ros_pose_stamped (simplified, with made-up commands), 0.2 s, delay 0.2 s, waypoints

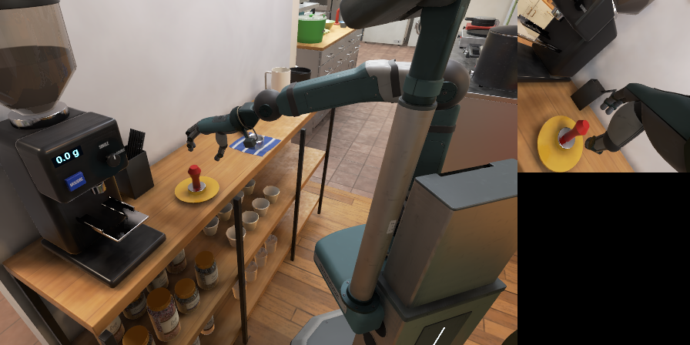R 342 458 128, 27 27 -92, 41 84 37, 60, tips 15 9 124, 21 85 126, 4 84 125. Camera -408 518 554, 80 -23 -56, -28 -96 0
pose: {position: {x: 0.3421, y: 0.4580, z: 0.1282}, orientation: {x: 0.232, y: 0.953, z: 0.168, w: 0.103}}
gripper: {position: 0.0603}
thumb: {thumb_x: 0.0149, thumb_y: 0.0091, thumb_z: 0.1245}
index: {index_x: 0.0209, index_y: 0.0845, index_z: 0.1257}
middle: {middle_x: 0.0044, middle_y: 0.0843, middle_z: 0.1251}

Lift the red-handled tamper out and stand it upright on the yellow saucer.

pose: {position: {x: 0.3178, y: 0.4172, z: 0.1542}, orientation: {x: 0.233, y: 0.953, z: 0.166, w: 0.103}}
thumb: {thumb_x: 0.0150, thumb_y: 0.0085, thumb_z: 0.1244}
index: {index_x: 0.0208, index_y: 0.0850, index_z: 0.1256}
middle: {middle_x: 0.0044, middle_y: 0.0845, middle_z: 0.1251}
